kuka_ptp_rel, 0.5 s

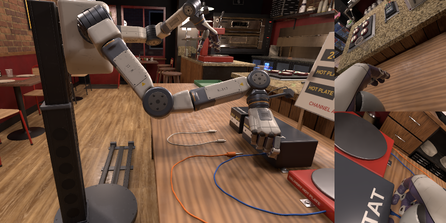R joints 29 32 6 71 -13 -106 88, 505 -603 39, 2 -1 -100, -40 -92 0, 12, tips 15 28 106, 17 67 107, 6 44 66, -10 41 58, -22 40 52. L joints 88 4 -66 78 47 -98 63, 623 -63 329, 0 0 -100, -100 0 0, 96, tips 15 12 123, 21 -106 124, 4 -106 125, -13 -107 122, -28 -104 102. Torso joints 728. Base. Camera 28 -988 347, 35 88 -32, 93 -36 2

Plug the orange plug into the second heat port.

R: PTP_REL {A1 -13.34, A2 -1.47, A3 2.75, A4 20.94, A5 1.78, A6 -6.79, A7 -3.09}
R: GRIP(14.1)
R: SET_thumb({thumb_x 1.1, thumb_y 1.5, thumb_z -0.5})
R: SET_index({index_x -0.2, index_y -1.6, index_z 1.6})
R: SET_middle({middle_x 0.0, middle_y -0.6, middle_z 4.2})
R: SET_ring({ring_x 0.1, ring_y 0.4, ring_z 4.4})
R: SET_little({little_x -0.1, little_y 0.5, little_z 3.4})
L: PTP_REL {A1 -0.01, A2 -0.02, A3 -0.01, A4 -0.12, A5 0.00, A6 0.07, A7 -0.06}
